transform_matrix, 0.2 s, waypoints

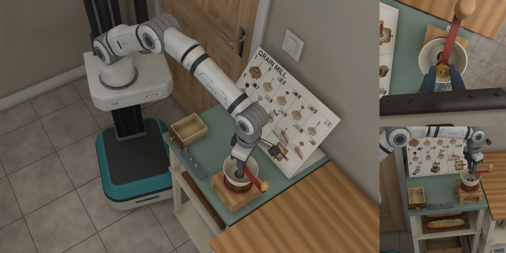R 661 314 209, 0 0 -100, 66 -75 0, 26. Base. Camera 1183 -17 1224, -56 17 -81, 28 96 0
matrix: 0.749 0.662 0.002 0.661 0.662 -0.749 0.000 0.314 0.001 0.001 -1.000 0.209; gripper: 0.026
base: 0.000 0.000 0.000

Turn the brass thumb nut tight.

matrix: 0.749 0.663 0.002 0.661 0.663 -0.749 0.001 0.314 0.002 0.001 -1.000 0.209; gripper: 0.000
